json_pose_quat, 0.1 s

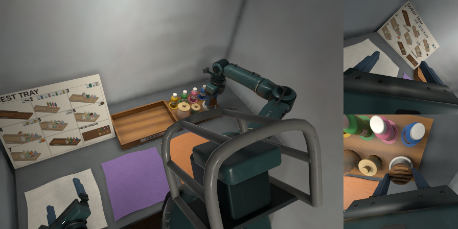R 276 -636 89, 0 1 -100, -19 -98 -1, 59. L 460 121 159, 87 -43 -23, -25 -81 53, 110. Base. Camera 64 221 903, 30 -60 -74, -85 -52 8
{"right": {"position": [0.276, -0.636, 0.089], "rotation": [0.004, -0.995, 0.096, 0.002], "gripper": 0.059}, "left": {"position": [0.460, 0.121, 0.159], "rotation": [0.306, 0.784, 0.047, 0.538], "gripper": 0.110}, "base": [0.000, 0.000, 0.000]}

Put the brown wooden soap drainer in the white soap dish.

{"right": {"position": [0.279, -0.637, 0.076], "rotation": [0.002, -0.995, 0.097, 0.000], "gripper": 0.056}, "left": {"position": [0.460, 0.121, 0.160]}}
